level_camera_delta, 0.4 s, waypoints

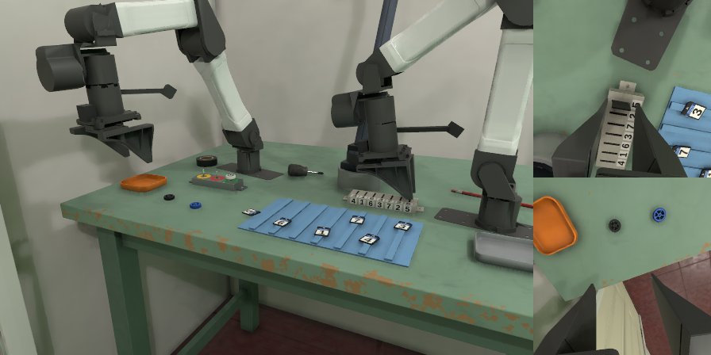R -264 180 738, 3 100 5, 79 1 -62, 75. L 287 261 720, 15 99 -8, -45 0 -89, 38. Camera 298, -1 30 95, 100 2 0

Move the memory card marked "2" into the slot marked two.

L501500501500500500482
